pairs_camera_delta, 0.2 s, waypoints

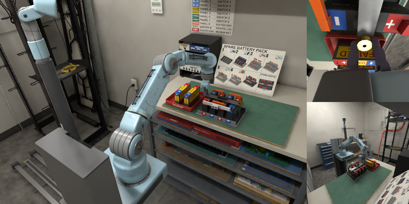R 324 -70 1349, 9 84 54, -37 53 -76, 25. Base. Camera 836, -9 -84 -54

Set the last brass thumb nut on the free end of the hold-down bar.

position x=+5 y=+2 z=-3 rotation rx=+2.5 ry=+24.1 rz=+15.0 grip=-25 | base forward=+0 left=+0 turn_left=+0.0
